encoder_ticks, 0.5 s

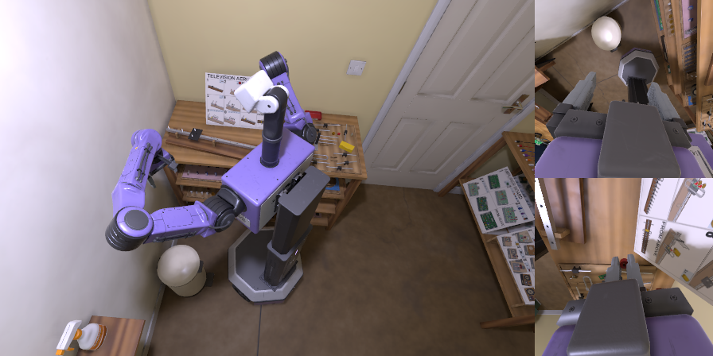R joints 144 0 -33 115 42 -45 -89, 410 -434 163, 0 -1 -100, 75 -66 0, 15. L joints 170 53 28 126 -24 -95 74, 380 251 323, 0 0 -100, 0 -100 0, 94. Torso joints 783. Base. Camera -283 480 1233, 32 -46 -83, -77 -64 6
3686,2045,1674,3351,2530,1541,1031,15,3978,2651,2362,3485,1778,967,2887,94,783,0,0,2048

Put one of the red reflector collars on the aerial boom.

3681,2036,1694,3344,2534,1539,1050,0,3978,2653,2361,3484,1777,967,2887,94,783,0,0,2048
